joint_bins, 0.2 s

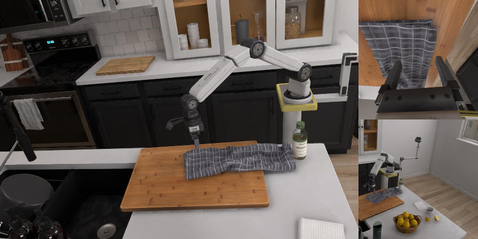R joints 53 50 68 0 63 19, 459 -461 106, 0 0 -100, -95 -31 0, 68. Camera 1486 -233 819, -84 -23 -49, -17 97 -16

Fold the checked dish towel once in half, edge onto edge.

133 137 116 128 131 110 255
